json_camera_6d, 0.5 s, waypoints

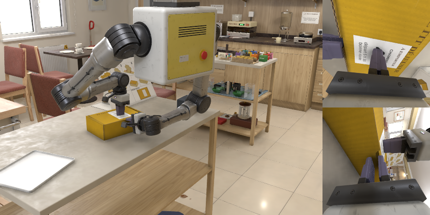R -152 68 1671, -64 -10 76, -10 -97 -20, 13. L -208 25 1726, -1 94 33, -65 -26 71, 0. Base. Camera 665, 0 -95 -32
{"right": {"position": [-0.152, 0.068, 1.671], "rotation": [-0.760, 0.203, -0.617, -0.095, -0.975, -0.203], "gripper": 0.013}, "left": {"position": [-0.208, 0.025, 1.726], "rotation": [-0.756, 0.207, -0.622, -0.655, -0.256, 0.711], "gripper": 0.000}, "base": [0.000, 0.000, 0.000]}

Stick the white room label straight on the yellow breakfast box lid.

{"right": {"position": [-0.153, 0.067, 1.672], "rotation": [-0.760, 0.203, -0.617, -0.096, -0.975, -0.202], "gripper": 0.013}, "left": {"position": [-0.181, 0.038, 1.697], "rotation": [-0.756, 0.205, -0.622, -0.654, -0.244, 0.716], "gripper": 0.000}, "base": [0.000, 0.000, 0.000]}
